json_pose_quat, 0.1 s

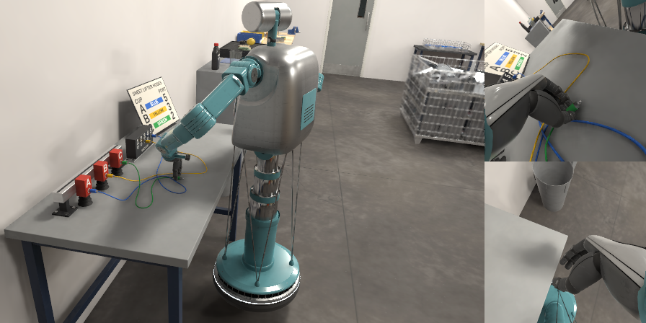R 297 -382 962, 16 62 -77, 6 -78 -62, 31, tips 15 24 124, 21 70 125, 4 69 125. L 290 326 835, 0 0 -100, -41 91 0, 7, tips 16 -34 124, 22 -58 125, 4 -55 125. Base. Camera -617 1549 1615, 40 -82 -42, -88 -46 6
{"right": {"position": [0.297, -0.382, 0.962], "rotation": [0.329, -0.940, -0.004, -0.086], "gripper": 0.031, "thumb": [0.015, 0.024, 0.124], "index": [0.021, 0.070, 0.125], "middle": [0.004, 0.069, 0.125]}, "left": {"position": [0.290, 0.326, 0.835], "rotation": [0.000, -0.210, 0.978, 0.000], "gripper": 0.007, "thumb": [0.016, -0.034, 0.124], "index": [0.022, -0.058, 0.125], "middle": [0.004, -0.055, 0.125]}, "base": [0.000, 0.000, 0.000]}

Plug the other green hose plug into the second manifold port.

{"right": {"index": [0.021, 0.069, 0.125], "middle": [0.004, 0.070, 0.125]}, "left": {"position": [0.291, 0.324, 0.848], "rotation": [-0.002, -0.223, 0.975, -0.004], "gripper": 0.000, "thumb": [0.017, -0.053, 0.117], "index": [0.021, -0.045, 0.120], "middle": [0.004, -0.048, 0.122]}}
